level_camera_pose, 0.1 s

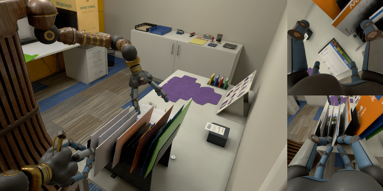R -183 592 515, 40 46 79, 50 61 -61, 29, tips 0 -24 179, 24 0 179, 0 24 179, -24 0 179. L 65 604 912, 42 87 -26, -53 0 -85, 195, tips 0 110 179, 110 0 179, 0 -110 179, -110 0 179. Base. Camera 896, 3 53 85, 100 -6 0
R454648379540546579550561439029t500500500i500500500m500500500r500500500 L516651478542587474447500415195t500500500i500500500m500500500r500500500 B500500500

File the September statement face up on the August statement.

R456649381540546579543567440029i500500499
